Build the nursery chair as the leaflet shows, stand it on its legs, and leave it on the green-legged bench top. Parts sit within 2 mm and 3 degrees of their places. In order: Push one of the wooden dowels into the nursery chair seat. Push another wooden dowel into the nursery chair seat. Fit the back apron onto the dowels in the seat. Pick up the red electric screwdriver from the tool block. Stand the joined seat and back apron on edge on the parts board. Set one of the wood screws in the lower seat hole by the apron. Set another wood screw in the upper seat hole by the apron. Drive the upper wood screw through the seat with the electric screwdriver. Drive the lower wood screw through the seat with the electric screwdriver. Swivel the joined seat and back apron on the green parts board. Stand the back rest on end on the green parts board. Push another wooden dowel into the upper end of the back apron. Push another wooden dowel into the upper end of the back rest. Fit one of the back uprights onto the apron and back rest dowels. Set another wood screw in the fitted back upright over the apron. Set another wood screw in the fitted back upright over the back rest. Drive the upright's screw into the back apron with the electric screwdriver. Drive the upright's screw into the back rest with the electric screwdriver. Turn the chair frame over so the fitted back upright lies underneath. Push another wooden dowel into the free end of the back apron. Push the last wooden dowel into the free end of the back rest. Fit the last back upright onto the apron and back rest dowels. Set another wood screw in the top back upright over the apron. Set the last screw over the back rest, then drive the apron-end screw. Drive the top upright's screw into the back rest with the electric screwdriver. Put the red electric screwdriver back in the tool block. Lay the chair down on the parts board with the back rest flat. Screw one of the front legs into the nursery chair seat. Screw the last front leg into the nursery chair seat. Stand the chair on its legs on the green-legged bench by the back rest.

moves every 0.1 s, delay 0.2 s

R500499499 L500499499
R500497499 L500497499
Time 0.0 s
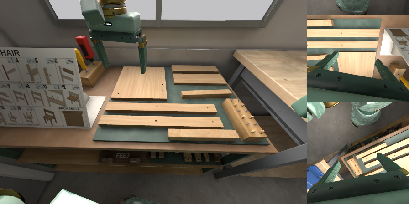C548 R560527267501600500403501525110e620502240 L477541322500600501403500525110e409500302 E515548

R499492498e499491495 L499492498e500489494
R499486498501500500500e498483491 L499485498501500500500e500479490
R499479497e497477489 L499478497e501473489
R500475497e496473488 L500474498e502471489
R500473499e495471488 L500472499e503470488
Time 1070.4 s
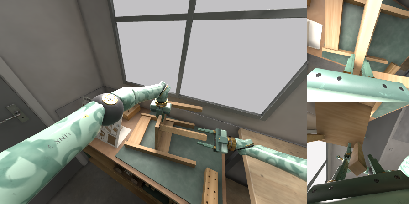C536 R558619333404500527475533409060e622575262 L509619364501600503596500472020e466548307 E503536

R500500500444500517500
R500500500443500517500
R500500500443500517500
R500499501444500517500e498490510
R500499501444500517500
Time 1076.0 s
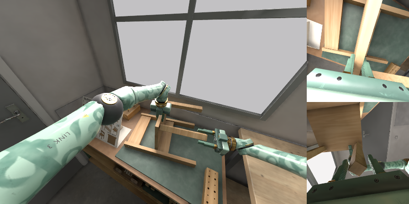C536 R558619333404500527473501404060e623573263 L509618364501600503596500472020e466547307 E503536

R500499500443500517500
R500500500444500517500
R500500500444500517500
R500500500443500517500
R499500501443500517500
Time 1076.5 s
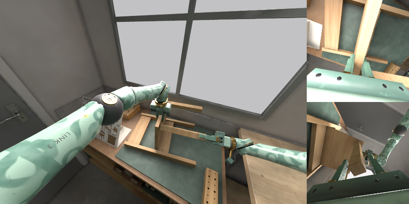C536 R558619333404501527486413453060e622569267 L509618364501600503596500472020e466547307 E503536

R499500501444500517500e496490511
R500500500448500516460
R501500500466500510460
R500500500487500504460
R500499501498500501490
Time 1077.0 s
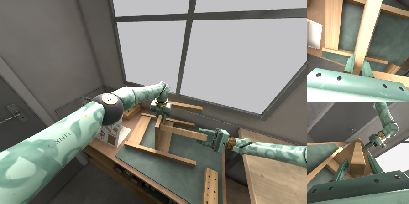C536 R558619333404501527512412546042e621564271 L509619364501600503596500472020e466548307 E503536

R500499501504500499490
R500499501523500493490
R500500500544500487500
R500500500555500484500
R500500500557500483500
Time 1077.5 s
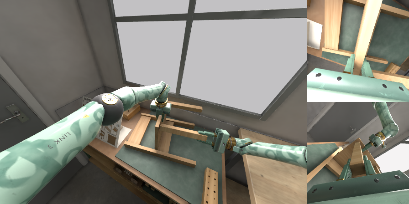C536 R558619333404501527508405531032e621564271 L509619365501600503596500472020e466548307 E503536

R500500500557500483500
R500499500556500483500e501506495
R500499500556500483500
R500500500556500482500
R500500500557500483500
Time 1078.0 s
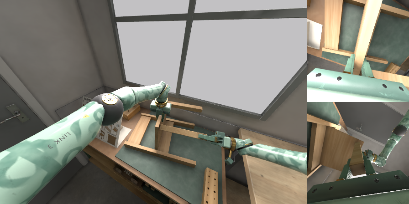C536 R558619333404500527481426435032e622569267 L509619364501600503596500472020e466548307 E503536

R500500500557500482500
R500499500556500482500
R500500500556500483500
R500500500557500483500e500506495
R500500499557500483500
